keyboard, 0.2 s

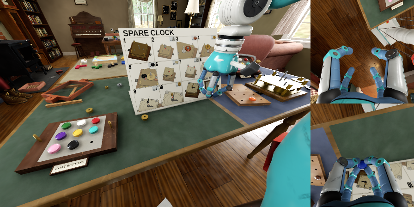R 185 180 300, 0 100 -1, -80 0 60, 18, tips 0 -15 122, 15 0 123, 0 16 123, -16 0 122. L -446 -66 -48, 0 100 0, 80 0 60, 61, tips 0 37 123, 37 0 123, 0 -37 123, -37 0 123. Base. Head -37 37. Camera 270, 0 60 80, 100 0 0

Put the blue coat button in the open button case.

R> a42 s17 q1 x14
